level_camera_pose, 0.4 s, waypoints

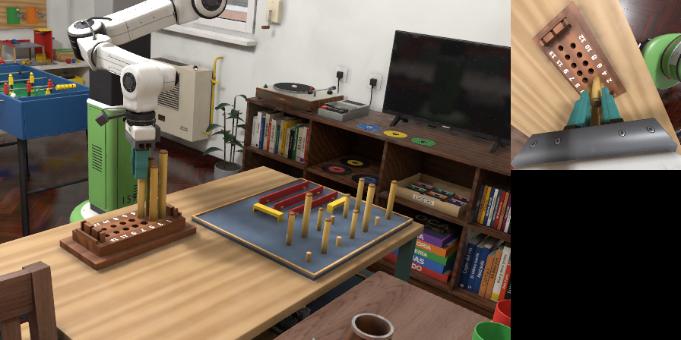R -242 490 1299, 0 100 0, -43 0 90, 23. Base. Camera 658, 3 33 94, 100 -8 0
R439622575500600500457500590023 B500500500

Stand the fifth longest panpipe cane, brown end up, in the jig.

R441610575500600500457500590023
